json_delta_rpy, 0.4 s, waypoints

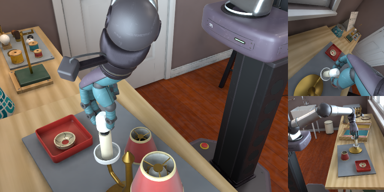R 589 155 224, -3 17 -98, 25 -95 -17, 23, tips 14 29 124, 24 67 125, 6 67 125, -10 40 58, -21 40 52. Base. Camera 732 566 608, -40 -69 -60, -87 50 0

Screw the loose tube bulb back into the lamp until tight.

{"arm": {"position": {"x": -0.2, "y": 1.5, "z": 0.0}, "rotation": {"roll": -0.2, "pitch": 0.7, "yaw": -55.5}, "grip": 0.08, "thumb": {"thumb_x": 3.4, "thumb_y": 19.5, "thumb_z": -6.0}, "index": {"index_x": -1.3, "index_y": -7.6, "index_z": -1.8}, "middle": {"middle_x": -0.2, "middle_y": -9.2, "middle_z": -3.1}, "ring": {"ring_x": -0.1, "ring_y": 0.3, "ring_z": -0.6}, "little": {"little_x": 0.3, "little_y": 0.2, "little_z": -0.2}}, "base": {"forward": -0.4, "left": 0.0, "turn_left": 0.0}}
